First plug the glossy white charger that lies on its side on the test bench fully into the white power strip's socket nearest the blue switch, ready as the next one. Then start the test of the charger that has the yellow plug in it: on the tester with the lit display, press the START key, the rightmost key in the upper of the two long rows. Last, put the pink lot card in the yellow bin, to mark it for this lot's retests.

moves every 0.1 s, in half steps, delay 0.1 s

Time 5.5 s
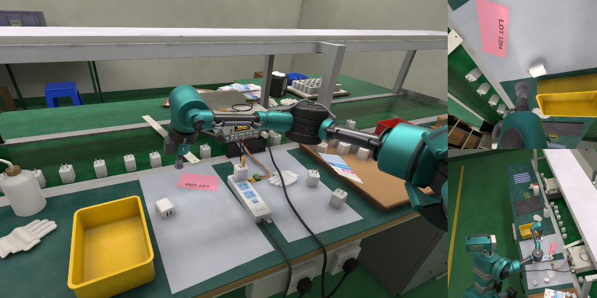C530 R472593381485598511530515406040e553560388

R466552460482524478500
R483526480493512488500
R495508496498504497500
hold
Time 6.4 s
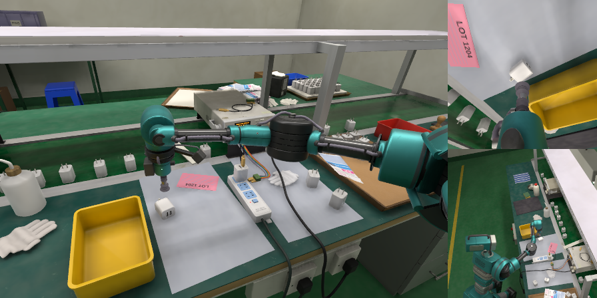C530 R466603374500600500516500401040e539562371

R498516501
R497530499
R497546499
R496554500
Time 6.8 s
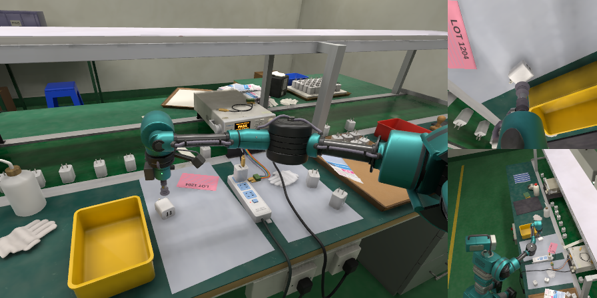C530 R466607374500600500516500401000e539564370

R497546502
R500532500
R500520500
R500514500
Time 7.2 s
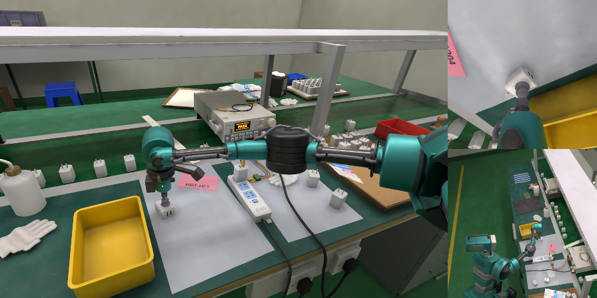C530 R465616374500600500516500401000e538568368

hold
hold
R500500500
R503490501
R515476502
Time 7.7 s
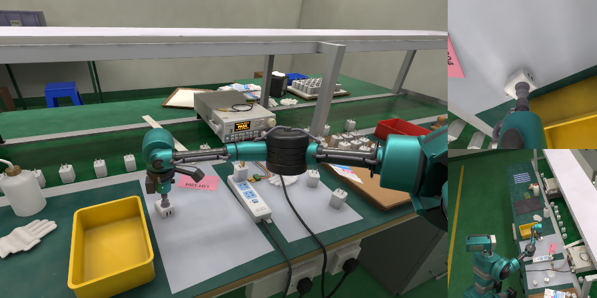C530 R465617374500600500516500401000e538569368

R532460506
R548458510e546488568
R556466511
R542478507
